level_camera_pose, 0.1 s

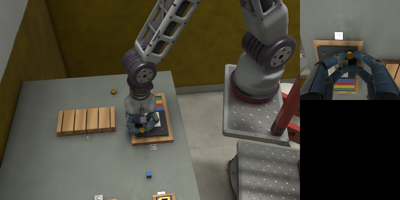R -29 759 570, 0 100 -1, -99 0 -15, 15, tips 18 -16 146, 18 15 146, -18 6 143, -18 -6 143. Base. Camera 1660, 0 74 67, 100 0 0
R493690392500600499401500485015t500500500i500500500m500500500r500500500 B500500500

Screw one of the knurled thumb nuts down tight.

R495689392499600499407500536000t500514494i500480492m500491496r500509496
